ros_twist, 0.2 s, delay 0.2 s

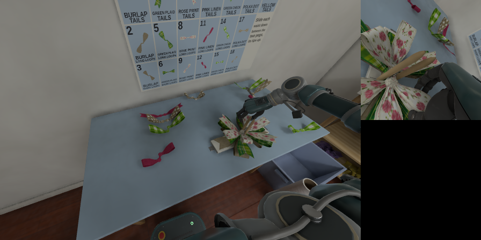R 427 -470 937, 16 -5 -99, 31 95 0, 34, tips 15 20 125, 24 69 126, 6 68 125, -10 43 56, -22 42 51. Base. Head -17 49. Camera 126 -29 1407, 63 -19 -75, -30 -96 0

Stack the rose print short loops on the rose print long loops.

twist: {linear: {x: 0.002, y: 0.001, z: 0.015}, angular: {x: 0.00, y: 0.00, z: 0.00}}
gripper: {position: 0.040}
thumb: {thumb_x: -0.001, thumb_y: -0.012, thumb_z: 0.000}
index: {index_x: 0.000, index_y: 0.012, index_z: 0.001}
middle: {middle_x: 0.000, middle_y: 0.012, middle_z: 0.000}
ring: {ring_x: 0.000, ring_y: 0.000, ring_z: 0.000}
little: {little_x: 0.000, little_y: 0.000, little_z: 0.000}
cmd_vel: {linear: {x: 0.000, y: 0.000}, angular: {z: 0.00}}
head: {pan: 0.00, tilt: 0.00}
